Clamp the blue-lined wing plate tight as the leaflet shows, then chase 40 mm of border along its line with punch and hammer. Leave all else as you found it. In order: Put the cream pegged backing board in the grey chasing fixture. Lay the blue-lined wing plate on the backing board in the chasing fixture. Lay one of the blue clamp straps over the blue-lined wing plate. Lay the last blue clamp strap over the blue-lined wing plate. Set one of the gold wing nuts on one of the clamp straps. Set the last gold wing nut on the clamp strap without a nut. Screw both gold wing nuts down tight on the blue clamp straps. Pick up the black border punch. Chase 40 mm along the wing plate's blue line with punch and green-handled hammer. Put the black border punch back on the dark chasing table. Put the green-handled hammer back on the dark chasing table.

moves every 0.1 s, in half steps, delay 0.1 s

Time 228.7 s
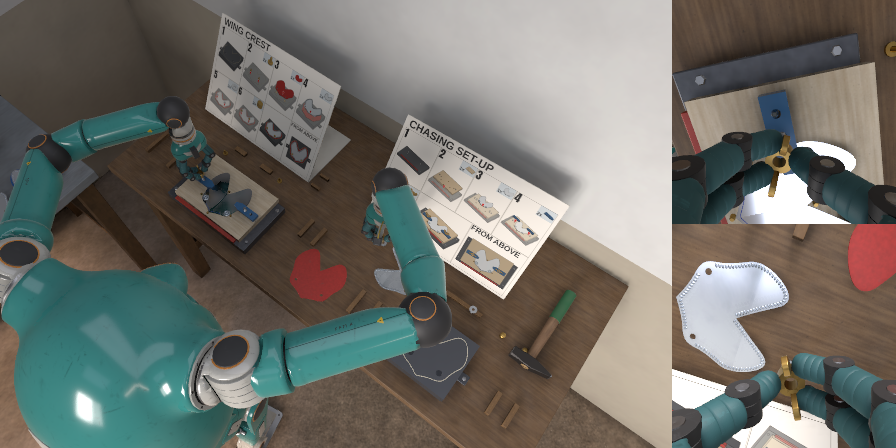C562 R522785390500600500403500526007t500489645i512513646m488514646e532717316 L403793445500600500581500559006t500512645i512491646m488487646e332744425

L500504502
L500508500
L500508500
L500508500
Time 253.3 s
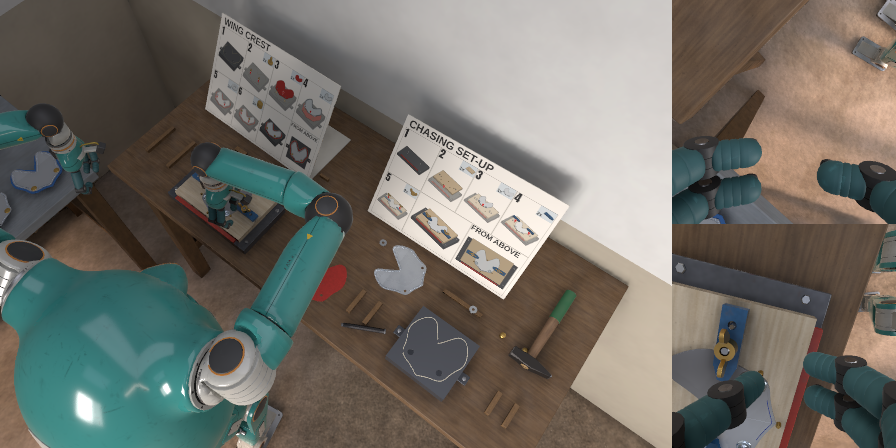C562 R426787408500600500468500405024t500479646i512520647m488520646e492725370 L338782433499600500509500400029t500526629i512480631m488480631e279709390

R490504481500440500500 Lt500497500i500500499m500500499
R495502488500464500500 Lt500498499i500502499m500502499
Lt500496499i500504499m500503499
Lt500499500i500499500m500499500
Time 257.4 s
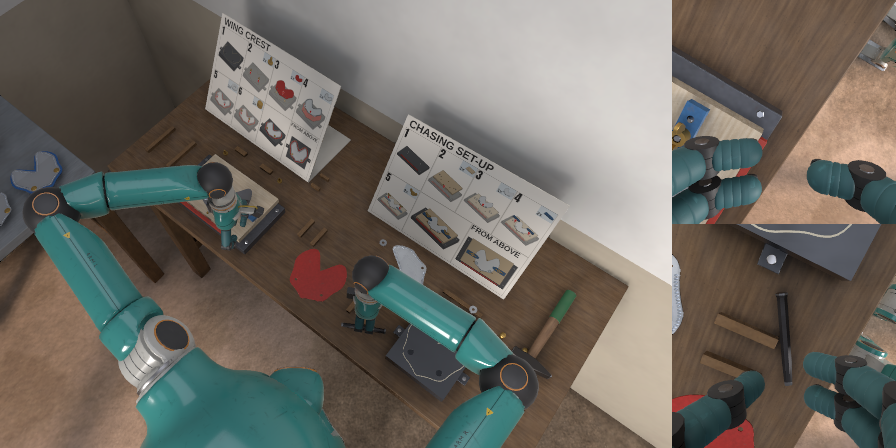C562 R510788342500600500480500402024t500479646i512520647m488520646e566726290 L434782392499600501482500402024t500521629i512480631m488480631e366709367

R482534502500498500500
R468564505500496500500
R470576505
R480574502500498500500
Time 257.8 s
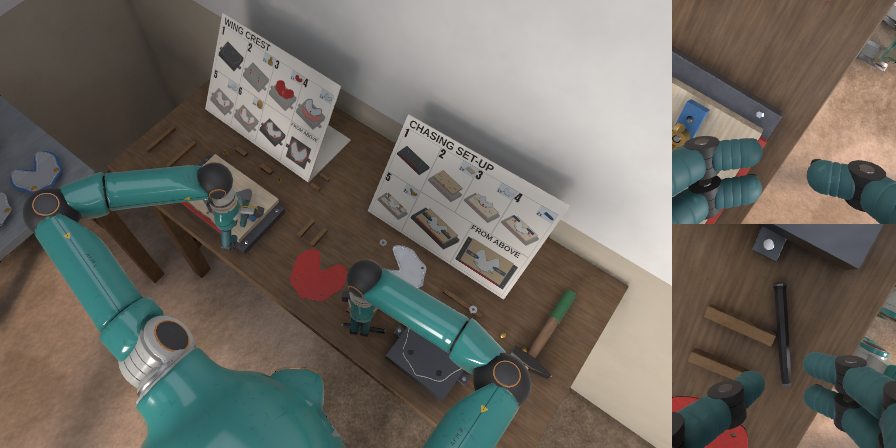C562 R507795342500600500482500402024t500479646i512520647m488520646e563730293 L434782392499600501482500402024t500521629i512480631m488480631e366709366

R490562500
R498546500
R500524500
hold
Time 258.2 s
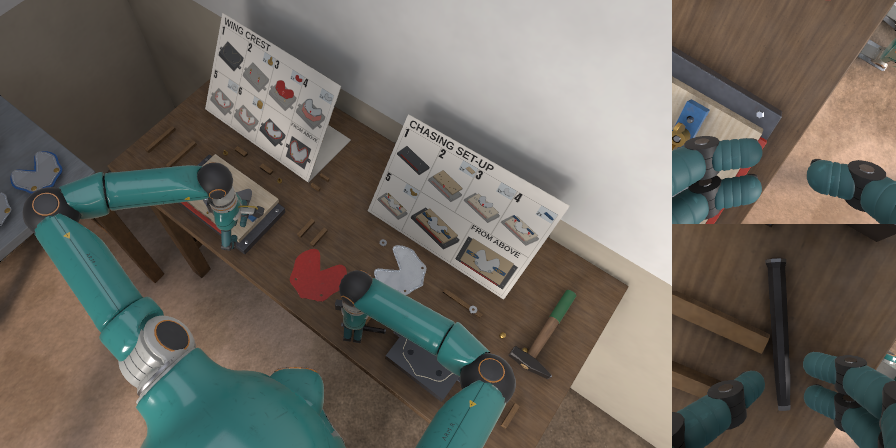C562 R504809343500600500482499402024t500479646i512520647m488520646e560738294 L434782392499600501482500402024t500521629i512480631m488480631e366709366

R500500498
hold
hold
R500504500
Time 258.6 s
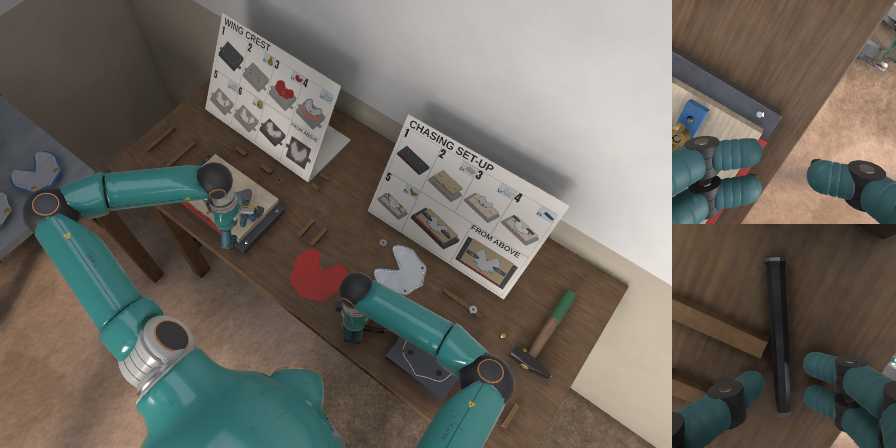C562 R504810343500600500483500402024t500479646i512520647m488520646e560739294 L434782392499600501482501402024t500521629i512480631m488480631e366709366

R500508500
R500510500
R500508500
R500508500
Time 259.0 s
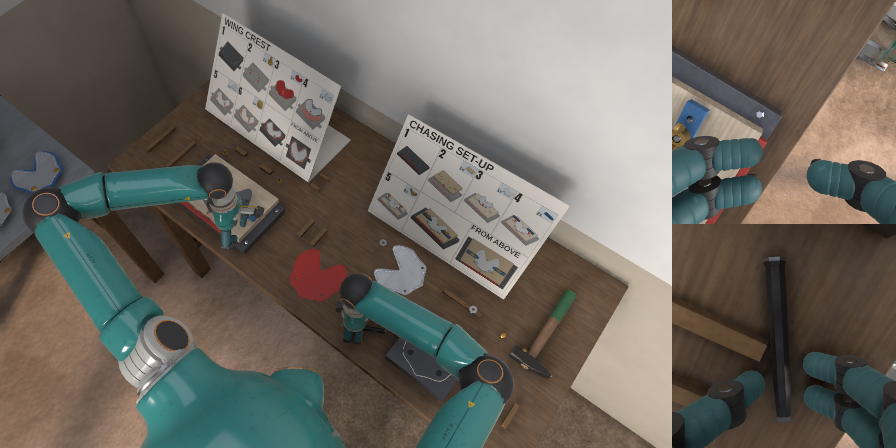C562 R504811343500600500483500402024t500479646i512520647m488520646e560740294 L434782392499600501482500402024t500521629i512480631m488480631e366709366

R500510500
R500500500
Rt500499500
hold
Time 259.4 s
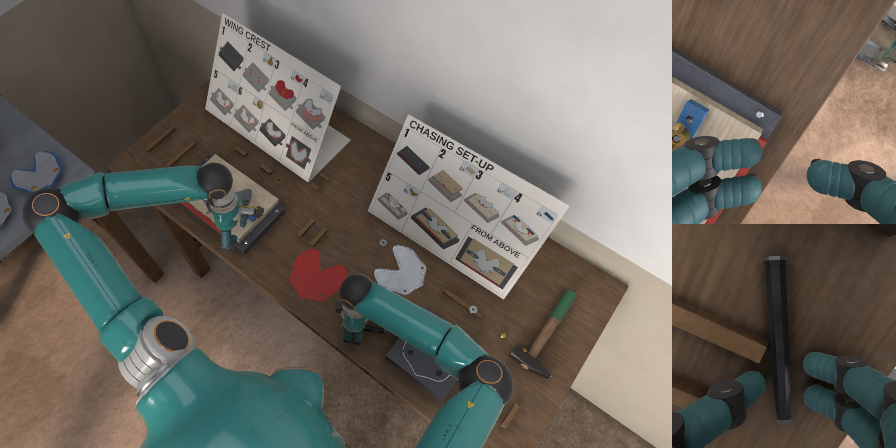C562 R504812343500600500483500402024t500479646i512520646m488520646e560740294 L434782392499600501482500402024t500521629i512480631m488480631e366709366

hold
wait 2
R500498500
R500494500t500504500i500496500m500496500
Rt500505500i500495500
